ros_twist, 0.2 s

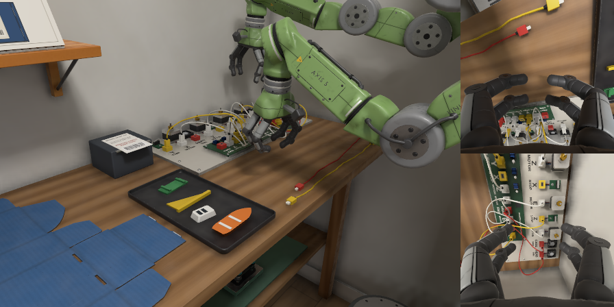R 681 -77 185, 9 3 -100, 100 0 9, 77, tips 19 -46 147, 18 47 147, -18 47 147, -18 -47 147. L 405 180 88, 12 -11 -99, 34 94 -7, 27, tips 18 21 130, 18 -22 130, -18 -21 130, -18 21 130. Base. Camera -28 831 416, 60 -69 -41, -75 -66 1

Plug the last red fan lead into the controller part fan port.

right_twist: {linear: {x: 0.000, y: 0.001, z: 0.002}, angular: {x: -0.03, y: 0.00, z: 0.01}}
right_gripper: {position: 0.077}
right_thumb: {thumb_x: 0.000, thumb_y: 0.000, thumb_z: 0.000}
right_index: {index_x: 0.000, index_y: 0.000, index_z: 0.000}
right_middle: {middle_x: 0.000, middle_y: 0.000, middle_z: 0.000}
right_ring: {ring_x: 0.000, ring_y: 0.000, ring_z: 0.000}
left_twist: {linear: {x: 0.002, y: 0.000, z: -0.001}, angular: {x: 0.00, y: 0.00, z: 0.00}}
left_gripper: {position: 0.027}
left_thumb: {thumb_x: 0.000, thumb_y: 0.000, thumb_z: 0.000}
left_index: {index_x: 0.000, index_y: 0.000, index_z: 0.000}
left_middle: {middle_x: 0.000, middle_y: 0.000, middle_z: 0.000}
left_ring: {ring_x: 0.000, ring_y: 0.000, ring_z: 0.000}
cmd_vel: {linear: {x: 0.000, y: 0.000}, angular: {z: 0.00}}
